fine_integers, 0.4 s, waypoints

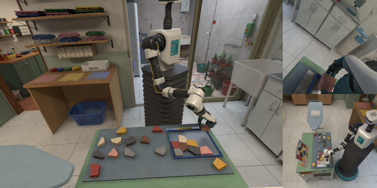R 470 -140 70, 0 1 -100, 59 81 1, 37, tips 15 20 124, 23 71 126, 6 72 125, -10 43 56, -22 42 51. Base. Camera 739 -799 674, -71 50 -49, 60 80 -6
47014,-13999,6994,-9703,-29866,-96,3709,1520,1979,12414,2321,7144,12551,607,7231,12537,-1013,4342,5564,-2203,4196,5065,0,0,0

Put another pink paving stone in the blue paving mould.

46849,-13991,5435,-9895,-29816,-173,2217,1631,3288,12235,2271,6555,12446,655,6573,12328,-1025,4366,5549,-2127,4114,5135,-3,5,1
